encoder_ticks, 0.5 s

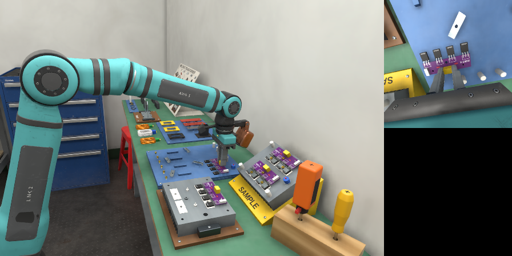R joints 31 11 97 0 72 12, 658 -358 23, 0 0 -100, 68 74 0, 19. Base. Camera -185 -689 497, 82 45 -36, 49 -87 3
2401,2174,3153,2050,2864,2180,19,0,0,2048

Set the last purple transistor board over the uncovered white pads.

2413,2149,3147,2050,2895,2168,14,0,0,2048
